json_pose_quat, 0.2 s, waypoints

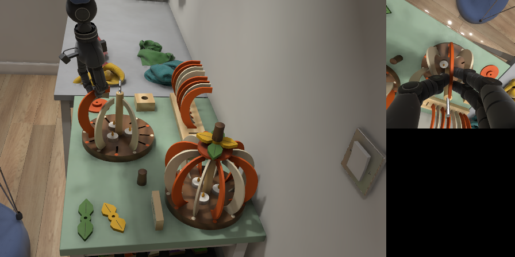R 569 -110 214, 14 12 -98, -43 90 5, 0, tips 0 -11 176, 15 11 178, -15 11 177. Base. Camera 580 -1170 830, 23 79 -57, 97 -19 13
{"arm": {"position": [0.569, -0.110, 0.214], "rotation": [0.081, -0.220, 0.971, 0.046], "gripper": 0.000, "thumb": [0.000, -0.011, 0.176], "index": [0.015, 0.011, 0.178], "middle": [-0.015, 0.011, 0.177]}, "base": [0.000, 0.000, 0.000]}

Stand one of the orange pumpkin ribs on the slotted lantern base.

{"arm": {"position": [0.569, -0.110, 0.205], "rotation": [0.082, -0.219, 0.971, 0.047], "thumb": [0.000, 0.012, 0.163], "index": [0.015, -0.010, 0.168], "middle": [-0.015, -0.009, 0.169]}, "base": [0.000, 0.000, 0.001]}
